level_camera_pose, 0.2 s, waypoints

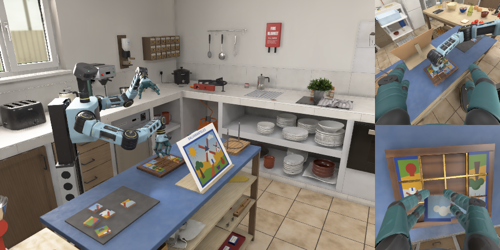R -175 776 1687, 10 98 -20, -67 -8 -74, 24, tips 19 -22 129, 19 18 128, -19 33 131, -19 -33 131. L -275 412 1886, 30 58 -76, -95 13 -27, 112, tips 19 66 131, 19 -66 131, -19 -66 131, -19 66 131. Base. Camera 848, -1 32 95, 100 2 0
R456694672510598480433492426024t500500500i500500500m500500500r500500500 L431603722530558424405513473112t500500500i500500500m500500500r500500500 B500500500

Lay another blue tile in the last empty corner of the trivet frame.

R460696685511598483438493422023m500487497r500513498 L431603722530557424405514473112
